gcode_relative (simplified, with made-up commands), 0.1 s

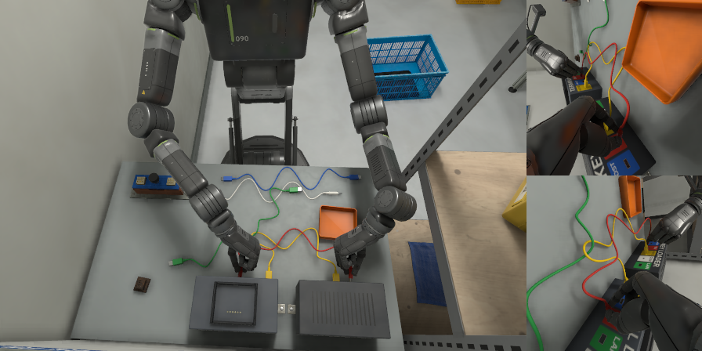R 644 -51 60, 64 -19 -75, 5 98 -21, 0, tips 16 39 124, 18 58 125, 7 44 71, -10 40 63, -21 40 57. L 650 239 62, 71 8 -70, 9 97 20, 0, tips 12 -37 125, 16 -56 126, 6 -44 66, -10 -42 58, -21 -40 53. Base. Camera 802 29 901, -46 -2 -89, 0 100 -3

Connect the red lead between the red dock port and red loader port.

T1 G91 G1 X0.4 Y-1.2 Z1.4
T1 M100 (thumb) -0.8 -1.1 1.1
T1 M100 (middle) 0.0 0.0 -1.4
T1 M100 (little) -0.3 0.1 -1.6
